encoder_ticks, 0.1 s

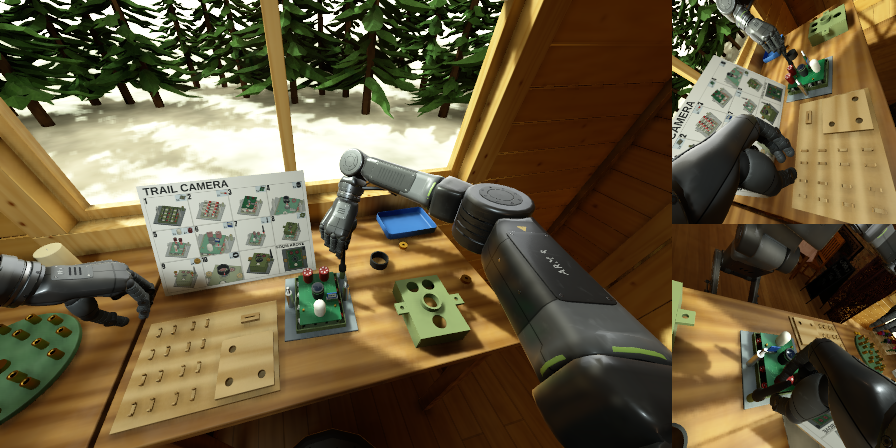R joints 89 23 -90 56 124 -98 -107, 504 -131 113, 0 1 -100, -78 62 1, 9, tips 15 29 124, 16 64 126, 6 43 74, -10 40 66, -21 39 60. L joints 93 83 -87 119 108 -60 -28, 380 290 171, 0 1 -100, -51 86 1, 13, tips 15 -33 125, 24 -61 126, 7 -61 126, -10 -41 66, -22 -39 59. Torso joints 294. Base. Camera 96 -17 566, 74 -17 -65, -22 -98 1
3056,2313,1021,2685,3458,931,828,9,15,29,124,16,64,126,6,43,74,-10,40,66,-21,39,60,3108,2991,1063,3398,3277,1362,1735,13,15,-33,125,24,-61,126,7,-61,126,-10,-41,66,-22,-39,59,294,0,0,2048

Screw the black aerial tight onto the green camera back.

3077,2206,976,2581,3389,772,530,9,16,30,125,15,63,126,6,44,74,-10,40,66,-21,40,59,3108,2992,1063,3399,3277,1362,1735,12,15,-33,125,24,-61,126,7,-61,126,-10,-41,66,-21,-39,59,294,0,0,2048
